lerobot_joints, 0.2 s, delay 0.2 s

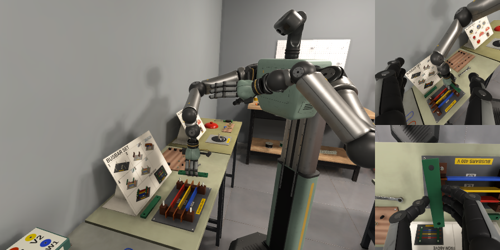R joints 74 24 -100 87 -72 -12 96, 508 -105 955, -2 3 -100, 57 82 1, 23, tips 0 -25 144, 23 15 146, 0 16 146, -23 17 146. L joints 42 52 -14 144 -65 0 163, 434 48 1381, 37 -85 -37, -88 -21 -42, 126, tips 0 76 145, 23 -74 147, 0 -74 147, -23 -74 147. Torso joints 932. Base. Camera 906 837 1548, -34 -89 -31, -93 36 1
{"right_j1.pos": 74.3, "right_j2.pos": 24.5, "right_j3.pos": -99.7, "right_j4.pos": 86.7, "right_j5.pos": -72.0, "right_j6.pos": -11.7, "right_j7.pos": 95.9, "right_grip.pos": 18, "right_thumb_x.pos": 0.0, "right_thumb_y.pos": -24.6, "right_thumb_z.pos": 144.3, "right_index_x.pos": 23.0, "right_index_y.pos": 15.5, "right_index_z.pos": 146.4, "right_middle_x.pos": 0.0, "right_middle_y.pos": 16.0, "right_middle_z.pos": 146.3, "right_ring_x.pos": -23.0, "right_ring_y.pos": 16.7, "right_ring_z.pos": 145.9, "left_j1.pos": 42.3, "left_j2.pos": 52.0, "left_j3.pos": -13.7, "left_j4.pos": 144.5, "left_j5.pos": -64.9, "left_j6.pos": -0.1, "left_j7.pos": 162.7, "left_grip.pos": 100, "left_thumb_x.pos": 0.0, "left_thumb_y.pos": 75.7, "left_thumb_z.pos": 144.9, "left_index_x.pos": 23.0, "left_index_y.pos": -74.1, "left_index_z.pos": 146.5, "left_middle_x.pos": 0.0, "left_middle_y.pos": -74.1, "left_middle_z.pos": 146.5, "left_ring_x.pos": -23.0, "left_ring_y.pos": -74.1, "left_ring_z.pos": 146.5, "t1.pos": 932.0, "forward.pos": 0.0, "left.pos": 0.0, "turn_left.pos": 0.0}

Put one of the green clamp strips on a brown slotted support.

{"right_j1.pos": 72.5, "right_j2.pos": 22.1, "right_j3.pos": -98.9, "right_j4.pos": 81.4, "right_j5.pos": -70.8, "right_j6.pos": -12.7, "right_j7.pos": 100.1, "right_grip.pos": 7, "right_thumb_x.pos": 0.0, "right_thumb_y.pos": -9.6, "right_thumb_z.pos": 139.6, "right_index_x.pos": 23.0, "right_index_y.pos": 7.9, "right_index_z.pos": 143.8, "right_middle_x.pos": 0.0, "right_middle_y.pos": 8.0, "right_middle_z.pos": 143.7, "right_ring_x.pos": -23.0, "right_ring_y.pos": 9.9, "right_ring_z.pos": 143.5, "left_j1.pos": 42.3, "left_j2.pos": 52.0, "left_j3.pos": -13.7, "left_j4.pos": 144.5, "left_j5.pos": -64.8, "left_j6.pos": -0.1, "left_j7.pos": 162.7, "left_grip.pos": 100, "left_thumb_x.pos": 0.0, "left_thumb_y.pos": 75.8, "left_thumb_z.pos": 144.9, "left_index_x.pos": 23.0, "left_index_y.pos": -74.1, "left_index_z.pos": 146.5, "left_middle_x.pos": 0.0, "left_middle_y.pos": -74.1, "left_middle_z.pos": 146.5, "left_ring_x.pos": -23.0, "left_ring_y.pos": -74.1, "left_ring_z.pos": 146.5, "t1.pos": 932.1, "forward.pos": 0.0, "left.pos": 0.0, "turn_left.pos": 0.0}
